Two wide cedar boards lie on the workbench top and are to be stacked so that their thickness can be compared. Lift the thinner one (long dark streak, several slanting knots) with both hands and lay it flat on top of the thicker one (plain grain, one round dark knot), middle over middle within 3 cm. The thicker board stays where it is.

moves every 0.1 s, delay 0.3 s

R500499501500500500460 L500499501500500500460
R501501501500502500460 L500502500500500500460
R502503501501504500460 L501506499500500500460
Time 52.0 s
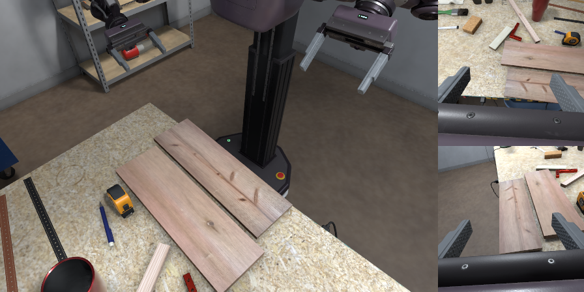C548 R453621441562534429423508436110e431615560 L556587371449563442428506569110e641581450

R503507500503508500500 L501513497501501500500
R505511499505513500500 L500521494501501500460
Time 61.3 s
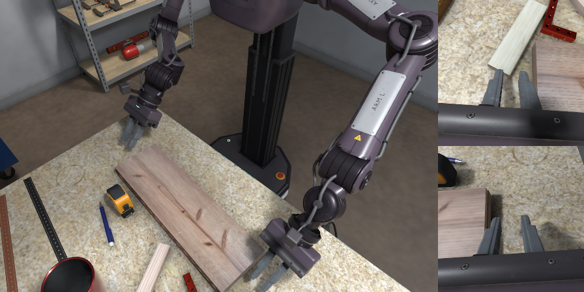C548 R436665405451572451431503572034e453636520 L525665304445572457436497576028e601576390

R525475526500501501533 L527474524500501501539
R523479523 L523479522
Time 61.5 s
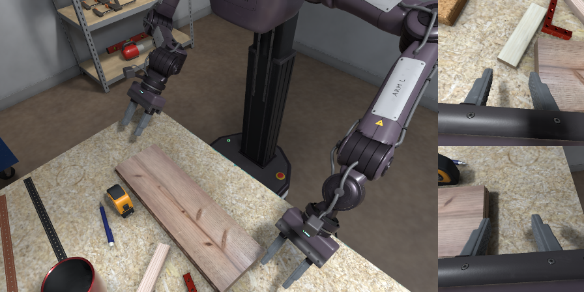C548 R440657412451571450431503572062e447634524 L533657307445572457435497576056e609574395

R517486517 L516485516
R510492511 L510491510500500500500
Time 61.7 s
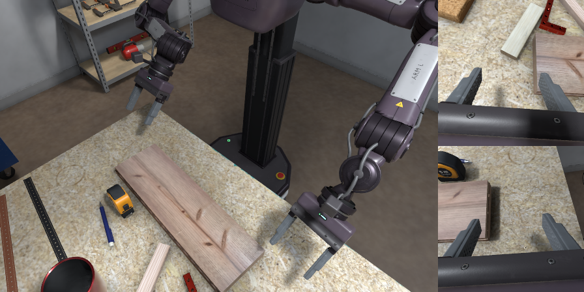C548 R446650418451571449431504572091e439628525 L540650312445571456435497576085e618573402

R504497506 L505496505
hold
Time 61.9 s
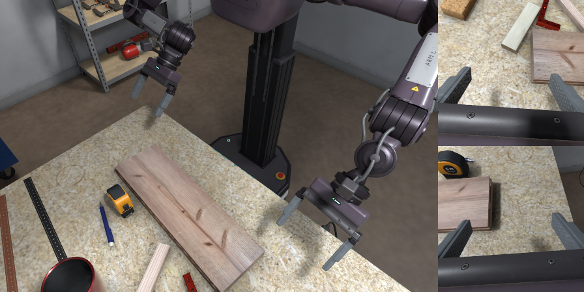C548 R451645423450570449431503572110e432621523 L545646317444571456436497577110e624572408

hold
hold
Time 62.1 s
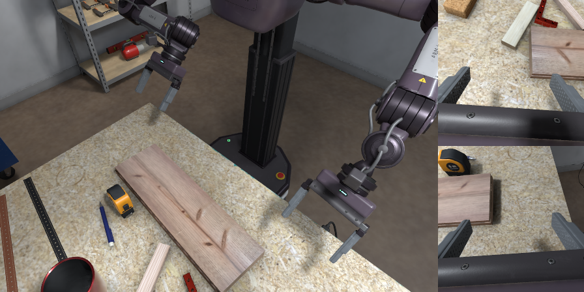C548 R453643425450570450431503573110e429618522 L548644319444571456436497577110e626572411

hold
hold
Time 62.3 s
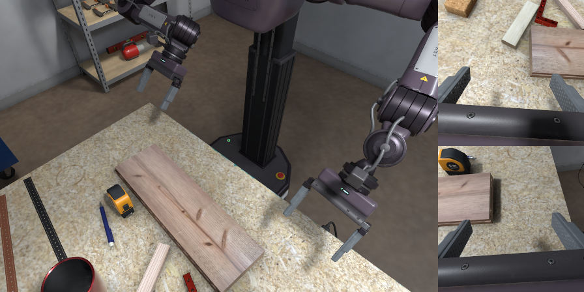C548 R453643425450571450431503573110e429618522 L548644319444571456436497577110e626572411

hold
hold
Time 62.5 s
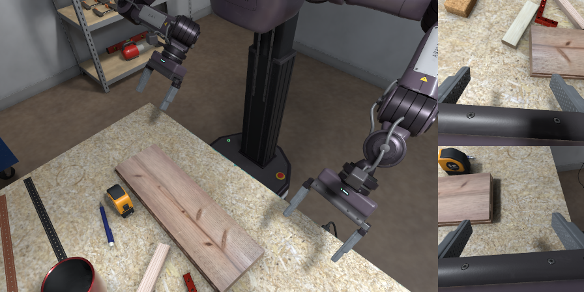C548 R453644425450571450431503573110e429618522 L548644319444571457436497577110e626572411

hold
hold
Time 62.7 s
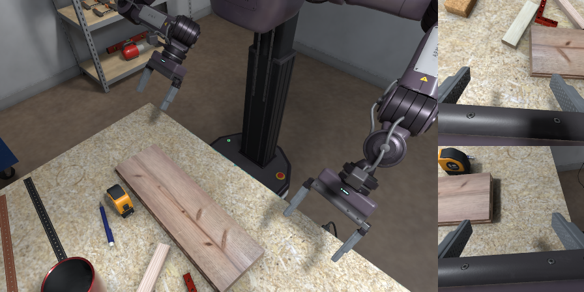C548 R453644425450571450431503573110e429618522 L548644319444571457436497577110e626572411

hold
hold
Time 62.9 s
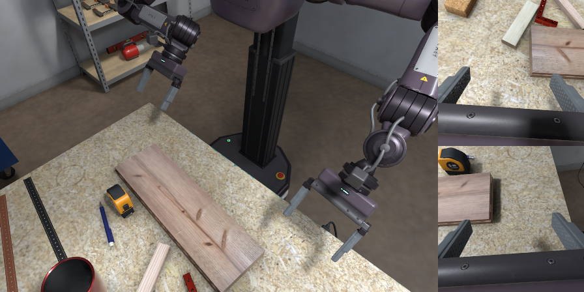C548 R453644425450571450431503573110e429618522 L548644319444571457436497577110e626572411

hold
hold
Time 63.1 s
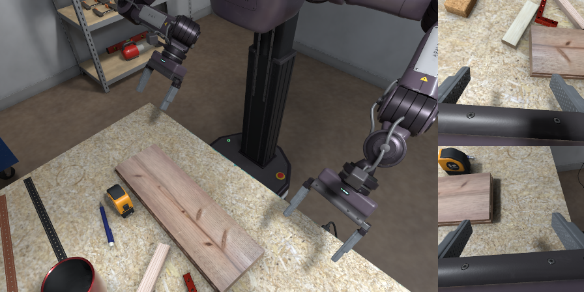C548 R453644425450571450431503573110e429618522 L548644319444571457436497577110e626572411

done
